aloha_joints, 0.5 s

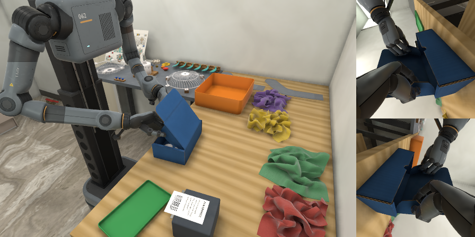R joints -16 34 -33 109 -13 2 -36, 504 -137 125, 93 -3 -38, 11 98 17, 0, tips 18 44 121, 24 58 124, 6 59 123, -14 60 120. L joints -15 20 -39 101 -89 -16 30, 484 47 123, 89 26 -37, -34 93 -16, 0, tips 18 -43 121, 24 -57 124, 6 -57 123, -14 -59 120. Torso joints 771. Base. Camera 894 -688 639, -42 72 -55, 88 48 -4
[-0.263, 0.350, -0.675, 1.760, -1.561, -0.271, 0.531, 0.00, 0.018, -0.043, 0.121, 0.024, -0.057, 0.124, 0.006, -0.057, 0.123, -0.014, -0.059, 0.120, -0.281, 0.592, -0.574, 1.905, -0.230, 0.037, -0.632, 0.00, 0.018, 0.044, 0.121, 0.024, 0.058, 0.124, 0.006, 0.059, 0.123, -0.014, 0.060, 0.120, 0.771, 0.000, 0.000, 0.000]

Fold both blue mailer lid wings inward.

[-0.123, 0.515, -0.803, 1.630, -1.997, -0.479, 1.104, 0.00, 0.022, -0.062, 0.112, 0.023, -0.044, 0.119, 0.006, -0.055, 0.122, -0.014, -0.058, 0.120, -0.338, 0.447, -0.519, 1.744, -0.261, 0.308, -0.787, 0.00, 0.020, 0.060, 0.113, 0.023, 0.045, 0.119, 0.006, 0.056, 0.122, -0.014, 0.060, 0.120, 0.771, 0.000, 0.000, 0.000]
